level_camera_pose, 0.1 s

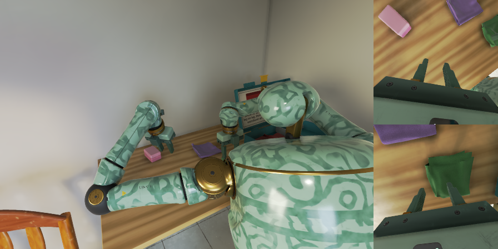R 166 478 717, 4 100 2, 92 -4 40, 54. L -116 391 656, 15 93 35, 92 0 -40, 38. Base. Camera 544, -3 40 92, 100 8 0
R542619429504600502592496540054 L471598414515593535592500460038 B500500500

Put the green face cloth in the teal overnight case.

R542625429506600503591493542054
